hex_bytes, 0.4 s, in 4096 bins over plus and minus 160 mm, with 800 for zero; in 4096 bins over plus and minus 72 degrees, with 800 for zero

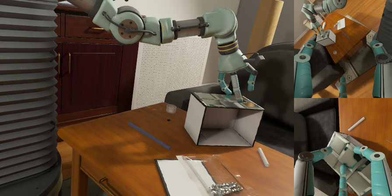R 338 202 758, 48 87 9, -86 49 -16, 63, tips 0 -39 146, 34 20 147, -34 20 147. L -151 8 1106, 40 61 -68, -88 4 -48, 142, tips 0 82 147, 71 -41 147, -71 -41 147. Camera 389, 4 33 94, 99 -13 0

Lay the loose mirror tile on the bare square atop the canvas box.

8318238488117FF801A6F8007E280080F8147F87DF8187FC800800801800800800000800800800800800800800800800
